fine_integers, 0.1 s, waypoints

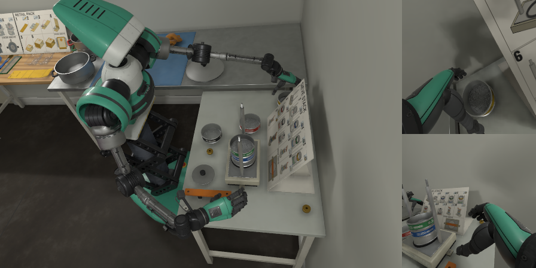R 526 -346 172, 21 78 -58, 90 7 42, 84, tips 15 -3 124, 21 96 125, 4 96 125, -12 96 121, -27 96 106. L 723 300 82, 0 -1 -100, -98 -18 0, 96, tips 14 24 116, 21 -118 117, 4 -118 118, -12 -119 115, -28 -115 94. Base. Camera 665 -812 1113, -25 60 -76, 97 21 -16
52606,-34610,17165,-15149,-20260,-12039,8392,1474,-290,12438,2054,9577,12516,441,9627,12529,-1242,9648,12140,-2742,9619,10648,72331,29996,8211,24037,-20087,142,9600,1405,2377,11621,2067,-11783,11727,377,-11784,11834,-1233,-11852,11461,-2795,-11523,9405,0,0,0

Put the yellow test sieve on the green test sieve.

52543,-34632,17137,-15167,-20301,-11956,8354,1481,-308,12438,2052,9580,12513,444,9642,12530,-1240,9664,12139,-2765,9703,10685,72766,30218,8006,24027,-20188,168,9600,1471,2444,11560,2058,-11810,11714,384,-11797,11857,-1227,-11882,11450,-2783,-11538,9400,-3,0,-1
